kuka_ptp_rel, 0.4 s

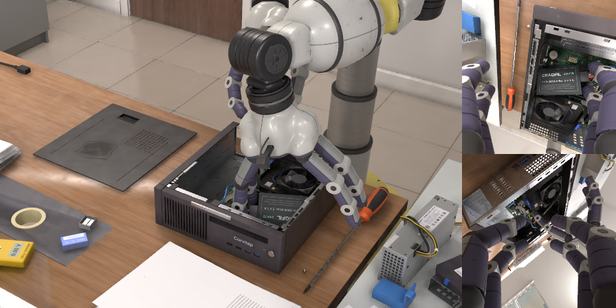R joints 87 11 -93 95 44 -59 27, 819 188 179, 63 41 -65, 9 80 59, 50, tips 30 -38 235, 29 38 235, -29 38 235, -29 -37 234. L joints 85 6 -81 21 -110 100 -60, 942 367 76, -15 23 -96, 26 -93 -26, 202, tips 29 115 235, 29 -115 234, -29 -116 235, -29 116 235. Torso joints 589. Camera 1924 924 930, -67 -50 -55, -61 79 2

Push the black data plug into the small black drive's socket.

R: PTP_REL {A1 3.44, A2 -0.82, A3 -4.51, A4 0.49, A5 -1.28, A6 5.37, A7 -10.26}
R: GRIP(50.1)
L: PTP_REL {A1 0.48, A2 0.21, A3 0.07, A4 0.45, A5 0.09, A6 0.58, A7 0.12}
L: GRIP(201.2)
SET_torso({t1 -8.8})
